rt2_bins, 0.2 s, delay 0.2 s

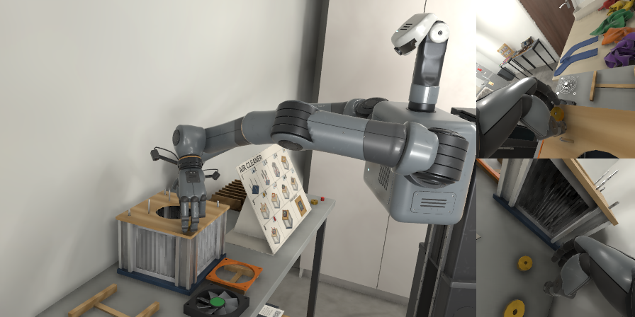R 670 -307 47, 8 -11 -99, 42 90 -7, 43, tips 17 17 124, 26 77 125, 6 77 124, -13 40 67. L 608 28 197, 0 0 -100, 28 -96 0, 35, tips 17 -21 123, 26 -72 124, 6 -72 125, -13 -40 67. Base. Camera 502 1084 697, -1 -96 -29, -100 0 6

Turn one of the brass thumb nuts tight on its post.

0 128 128 128 128 128 128 139 128 128 128 128 128 128 128 128 128 128 128 128 128 129 128 128 128 127 187 128 128 128 128 128 128 128 128 128 128 128 128 128 128 128
